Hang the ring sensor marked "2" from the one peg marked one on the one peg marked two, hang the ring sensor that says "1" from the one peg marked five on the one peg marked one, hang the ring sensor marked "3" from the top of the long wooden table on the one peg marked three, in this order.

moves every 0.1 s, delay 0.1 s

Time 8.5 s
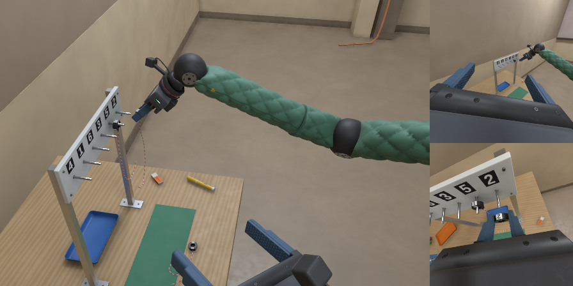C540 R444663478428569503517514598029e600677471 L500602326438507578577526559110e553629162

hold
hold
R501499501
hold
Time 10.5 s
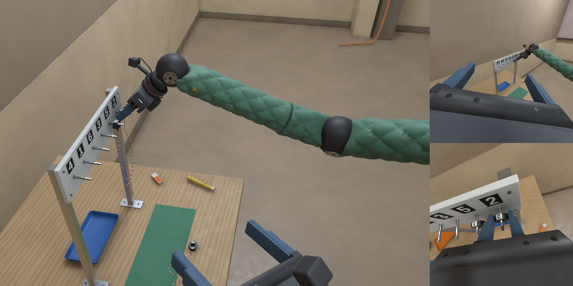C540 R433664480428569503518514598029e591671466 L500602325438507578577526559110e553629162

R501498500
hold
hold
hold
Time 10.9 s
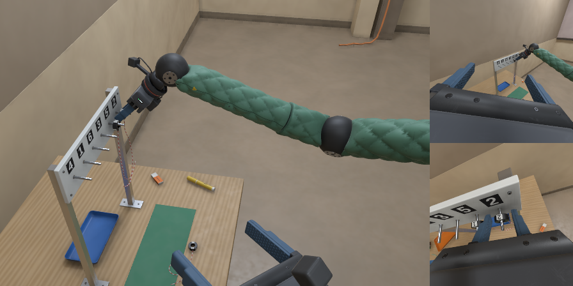C540 R433664480428569503518514598043e591671466 L500602325438507578577526559110e553629162

R511497499e500504496
R522495497
R529493496
R531492493502500500500
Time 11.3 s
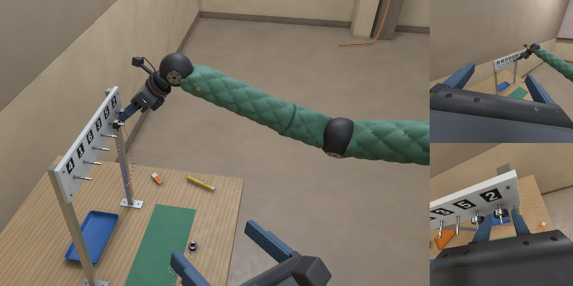C540 R438663479428569504518513598043e597675469 L500602325438507578577526559110e553629162

R526494486504500500500
R517496478505500499500
R505499473506500499500
R496499471506500499500
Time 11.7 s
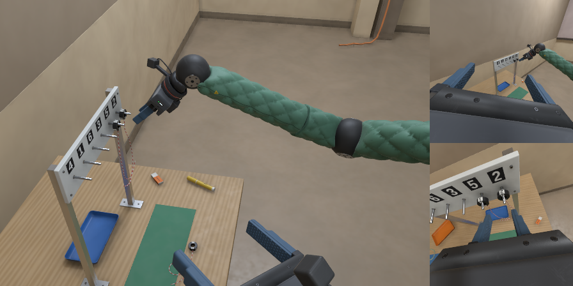C540 R447661472428569508518507598043e601677471 L500602325438507578577526559110e553629162

R491499479505500499500
R491498491503500499500
R495499497
hold
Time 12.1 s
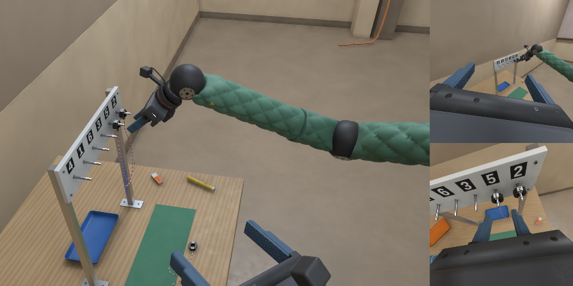C540 R443661465429569513518501598043e597676468 L499602325438507578577526559110e553629162

hold
hold
hold
hold
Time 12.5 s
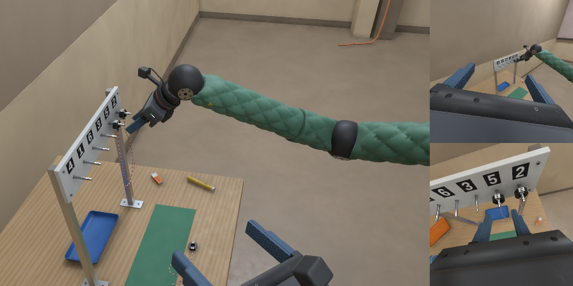C540 R444661465429569512518501598043e597676468 L500602325438507578577526559110e553629162

R500499499
Re492502492
hold
hold
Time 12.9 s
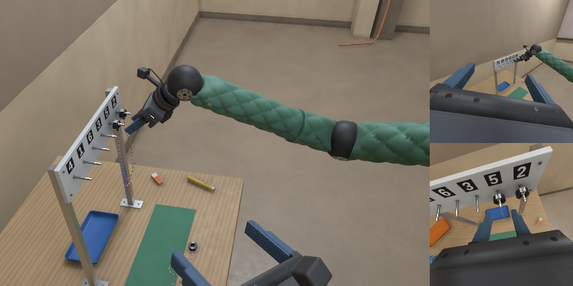C540 R443661464429569512518501598043e597677467 L500602325438507578577526559110e553629162

hold
R491501503
R481504505501500500500
R477505505
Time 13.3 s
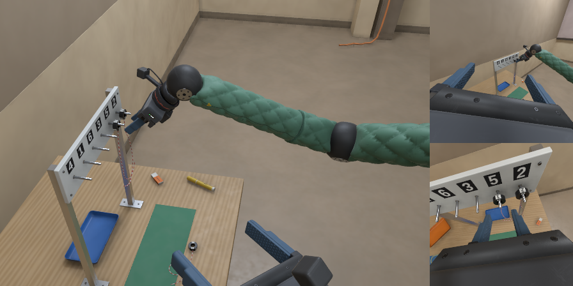C540 R440662465429569512518501598043e594676466 L500602325438507578577526559110e553629162

R480504504
R484502504500500500500
R490500503
R496499501
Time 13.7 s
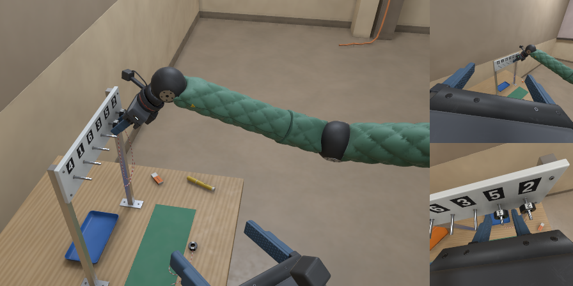C540 R431664467429570513518500598043e588673463 L499602325438507578577526559110e553629162

hold
hold
R502499501500500500481
hold
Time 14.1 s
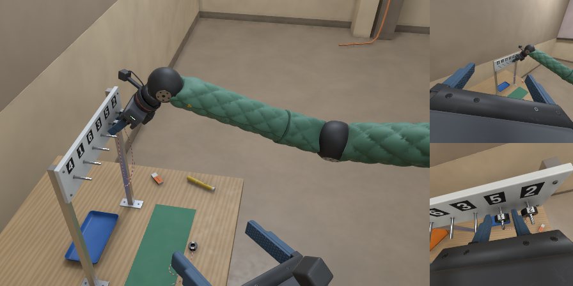C540 R431664467429570513518500598043e588672463 L500602325438507578577526559110e553629162

R501499501
hold
hold
hold
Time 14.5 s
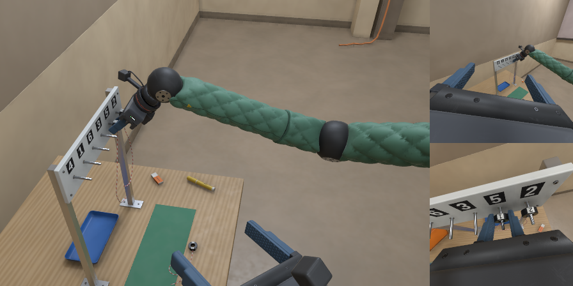C540 R431664467429570513518500598029e588672463 L500602325438507578577526559110e553629162

hold
hold
hold
hold
